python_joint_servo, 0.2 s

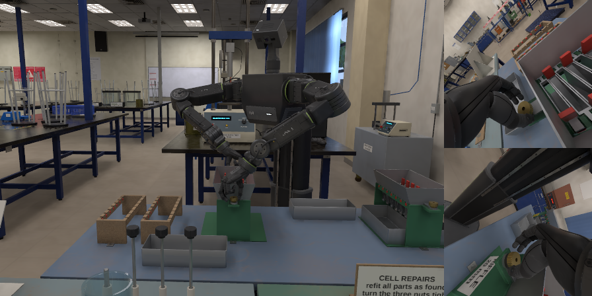R joints 83 33 -126 124 98 -29 -87, 258 -18 180, 17 31 -94, -88 47 0, 31, tips 6 14 105, 20 58 105, 5 58 105, -8 34 55, -18 33 50. L joints 86 60 -121 98 70 -20 17, 519 263 181, -1 0 -100, -83 56 1, 31, tips 19 -14 105, 20 -58 105, 5 -57 105, -8 -34 55, -18 -33 50. Torso joints 912. Base. Camera 1283 1167 562, -61 -77 -17, -78 62 1
right.servo_j([1.441, 0.584, -2.192, 2.157, 1.705, -0.510, -1.517])
right.gripper.move(0.031)
right.move_thumb(0.006, 0.014, 0.105)
right.move_index(0.020, 0.058, 0.105)
right.move_middle(0.005, 0.058, 0.105)
right.move_ring(-0.008, 0.034, 0.055)
right.move_little(-0.018, 0.033, 0.050)
left.servo_j([1.501, 1.043, -2.113, 1.709, 1.225, -0.351, 0.290])
left.gripper.move(0.031)
left.move_thumb(0.019, -0.014, 0.105)
left.move_index(0.020, -0.058, 0.105)
left.move_middle(0.005, -0.057, 0.105)
left.move_ring(-0.008, -0.034, 0.055)
left.move_little(-0.018, -0.033, 0.050)
torso.move(0.912)
base.move(0.000, 0.000, 0.000)

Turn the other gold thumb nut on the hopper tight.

right.servo_j([1.423, 0.644, -2.171, 2.124, 1.790, -0.559, -1.649])
right.gripper.move(0.025)
right.move_thumb(0.014, 0.022, 0.105)
right.move_index(0.020, 0.057, 0.105)
right.move_ring(-0.009, 0.033, 0.055)
left.servo_j([1.480, 1.110, -2.092, 1.727, 1.271, -0.342, 0.193])
left.gripper.move(0.025)
left.move_thumb(0.012, -0.021, 0.105)
left.move_middle(0.005, -0.058, 0.105)
left.move_ring(-0.008, -0.034, 0.056)
torso.move(0.913)
